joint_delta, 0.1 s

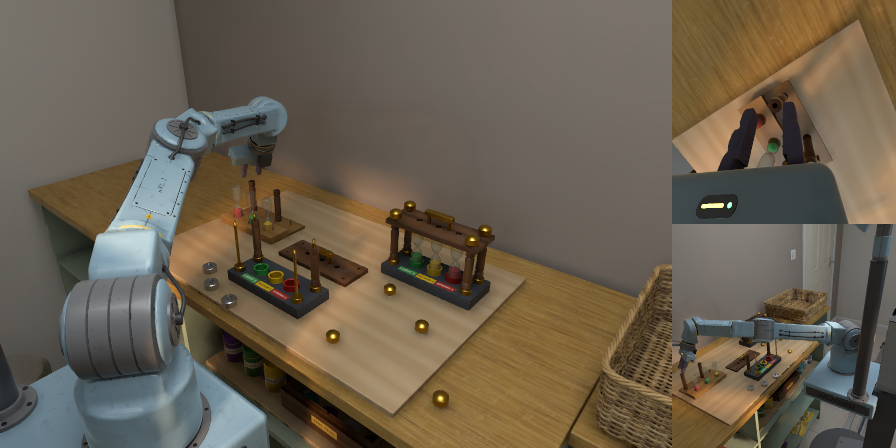R joints -51 76 -66 44 66 83 92, 678 477 138, 16 47 -87, 94 -34 -1, 31. Torso joints 571. Base. Camera -135 -514 614, 67 59 -45, 65 -76 -1

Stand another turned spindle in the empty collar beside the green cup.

R500502501502502497499500 B500500500
